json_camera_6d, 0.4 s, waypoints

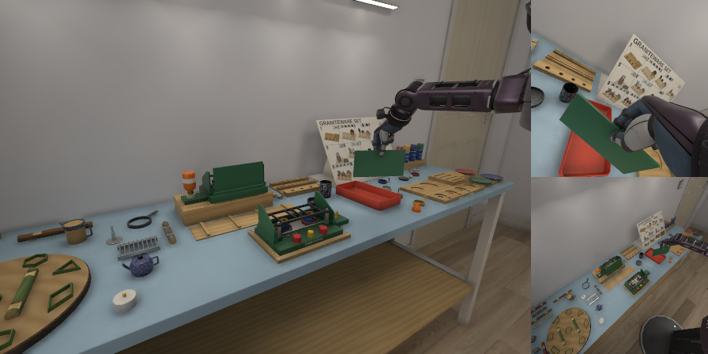R 373 -77 834, 1 96 29, -8 -29 95, 0, tips 13 35 104, 20 45 105, 5 44 105, -8 35 47, -18 35 42. Base. Camera 355, -1 -96 -29
{"arm": {"position": [0.373, -0.077, 0.834], "rotation": [-0.996, 0.030, -0.079, -0.084, -0.291, 0.953], "gripper": 0.000, "thumb": [0.013, 0.035, 0.104], "index": [0.020, 0.045, 0.105], "middle": [0.005, 0.044, 0.105], "ring": [-0.008, 0.035, 0.047], "little": [-0.018, 0.035, 0.042]}, "base": [0.000, 0.000, 0.000]}

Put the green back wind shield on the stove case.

{"arm": {"position": [0.215, -0.058, 0.820], "rotation": [-0.962, 0.090, -0.258, -0.273, -0.309, 0.911], "gripper": 0.000, "thumb": [0.019, 0.075, 0.074], "index": [0.014, 0.022, 0.092], "middle": [0.003, 0.021, 0.089], "ring": [-0.008, 0.036, 0.047], "little": [-0.018, 0.035, 0.042]}, "base": [0.000, 0.000, 0.000]}
